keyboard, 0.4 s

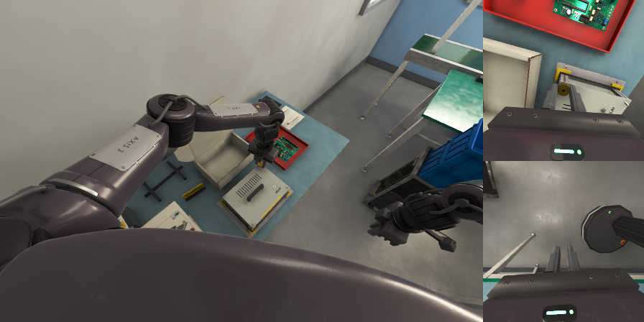R 436 610 112, -1 100 0, -63 -1 -77, 12. L 83 658 398, 0 100 0, 83 0 -56, 23. Base. Head 10 58. Camera 741, 0 85 53, 100 0 0

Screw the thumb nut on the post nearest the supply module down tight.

L> s1 e48 x4
